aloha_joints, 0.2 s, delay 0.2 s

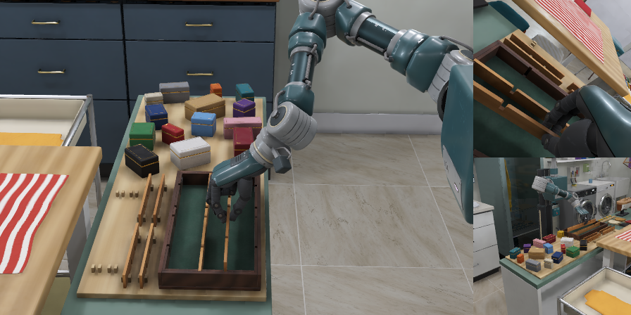R joints 108 44 -125 128 42 -65 100, 492 -97 871, 6 -1 -100, 100 1 6, 0, tips 15 40 124, 23 55 125, 6 55 124, -9 40 63, -20 38 55. Torso joints 629. Base. Camera 442 1108 1647, 3 -88 -47, -100 -3 1
[1.891, 0.768, -2.186, 2.233, 0.732, -1.140, 1.741, 0.00, 0.015, 0.040, 0.124, 0.023, 0.055, 0.125, 0.006, 0.055, 0.124, -0.009, 0.040, 0.063, -0.020, 0.038, 0.055, 0.629, 0.000, 0.000, 0.000]

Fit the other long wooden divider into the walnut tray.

[1.882, 0.767, -2.187, 2.230, 0.720, -1.139, 1.745, 0.01, 0.017, 0.058, 0.116, 0.022, 0.046, 0.121, 0.005, 0.047, 0.120, -0.010, 0.040, 0.063, -0.020, 0.038, 0.054, 0.629, 0.000, 0.000, 0.000]
